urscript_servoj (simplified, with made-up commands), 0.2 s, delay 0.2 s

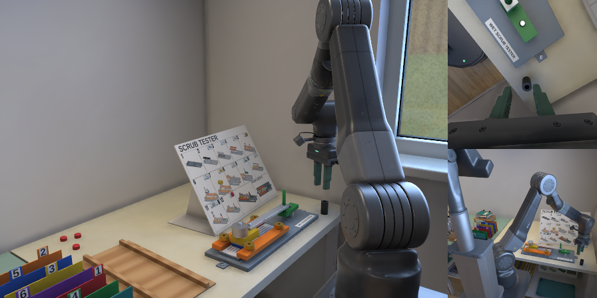R joints 48 41 83 0 56 72, 355 -425 108, 0 1 -100, 87 -50 -1, 35. Torso joints 442. Base. Camera -115 690 508, 59 -77 -24, -80 -61 -1
servoj([0.8391, 0.7201, 1.4564, 0.0050, 0.9711, 1.2532])
rq_move(174)
set_torso([0.442])
set_base([0.000, 0.000, 0.0000])

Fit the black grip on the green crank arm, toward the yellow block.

servoj([0.8744, 0.8164, 1.4351, 0.0031, 0.8859, 1.3211])
set_base([0.000, 0.000, 0.0003])
